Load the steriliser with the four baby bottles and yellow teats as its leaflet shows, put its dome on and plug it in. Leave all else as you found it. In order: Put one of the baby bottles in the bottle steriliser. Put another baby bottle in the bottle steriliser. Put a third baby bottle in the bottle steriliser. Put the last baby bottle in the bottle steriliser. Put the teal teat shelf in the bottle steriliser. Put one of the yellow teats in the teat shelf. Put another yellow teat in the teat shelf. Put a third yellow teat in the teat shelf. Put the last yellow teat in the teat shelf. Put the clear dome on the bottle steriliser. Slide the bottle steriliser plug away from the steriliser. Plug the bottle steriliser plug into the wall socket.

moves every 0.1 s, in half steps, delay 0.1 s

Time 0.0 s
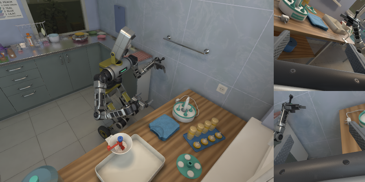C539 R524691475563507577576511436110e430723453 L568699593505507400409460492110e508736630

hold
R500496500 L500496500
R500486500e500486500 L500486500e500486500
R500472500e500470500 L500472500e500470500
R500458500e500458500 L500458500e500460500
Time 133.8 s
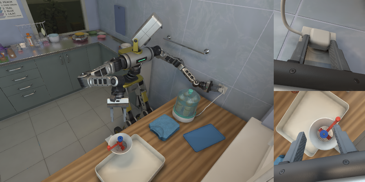C539 R478654379503587450400500494055e421632444 L700701520592500460500600500039e609674595

L525500521
L518500516500494500500
L509500507500498500500
R500498502 L500500500500500500500
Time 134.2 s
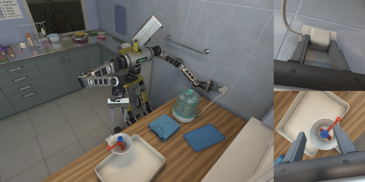C539 R478654379503587450400500494055e421632444 L700701520592500460500600500039e609674595

L496500496500502500500
L496500496
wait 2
L498500498
L500500500500500500519
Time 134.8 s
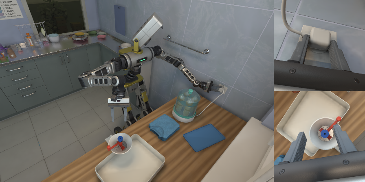C539 R479654380503587450400500494055e421633444 L700701520592500460500600500039e609674595

hold
L500500500
hold
L496500502
L481500508
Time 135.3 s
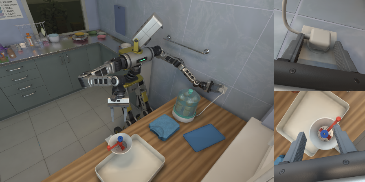C539 R478654380503587450400500494055e421633445 L700701519592500460500600500058e609674595

L463500514
L444500519
L430500520
L417500518
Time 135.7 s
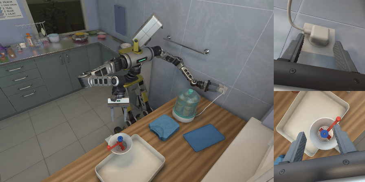C539 R478654380503587450400500494055e421633444 L690701523592500460500600500058e608671604

L409500515
L413502512
L425502509
L448500506
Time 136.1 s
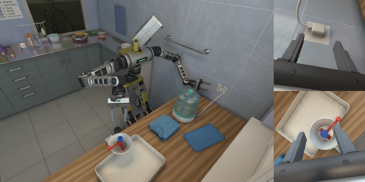C539 R478654380503587450400500494055e421633444 L672701526592500460500600500058e606668611

L470500503
L488500501
hold
hold
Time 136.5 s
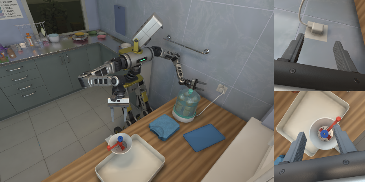C539 R478654380503587450400500494055e421633444 L666701527592500460500600500058e605668612

hold
hold
hold
hold
